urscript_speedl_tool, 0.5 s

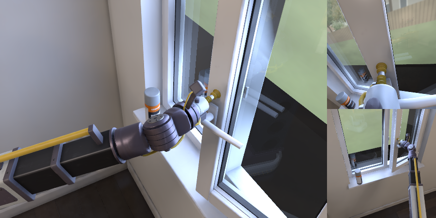R 133 501 601, 73 0 69, 69 0 -73, 40. Camera 1010, 0 68 73, 100 0 0

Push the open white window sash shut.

speedl(in_tool([0.000, 0.012, 0.150, -0.39, 0.00, 0.00]), a=5)
rq_move(0)
